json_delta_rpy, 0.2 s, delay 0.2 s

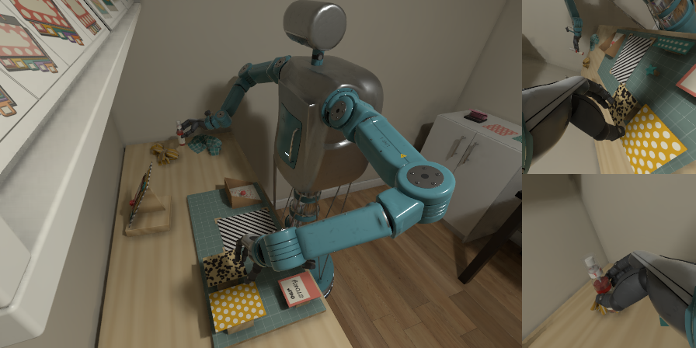R 522 -388 954, 82 34 -45, 40 -92 4, 25, tips 16 26 124, 22 66 125, 4 66 125. L 402 426 966, 34 1 -94, -3 100 0, 50, tips 15 -14 125, 24 -79 126, 6 -79 125. Base. Camera 491 807 1550, -25 -77 -59, -96 29 3

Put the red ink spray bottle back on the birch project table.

{"right": {"position": {"x": 9.0, "y": -37.8, "z": -12.7}, "rotation": {"roll": -0.1, "pitch": -0.2, "yaw": -8.1}, "grip": 0.10}, "left": {"position": {"x": -0.2, "y": 1.4, "z": -0.6}, "rotation": {"roll": 0.0, "pitch": -0.2, "yaw": 0.0}}}
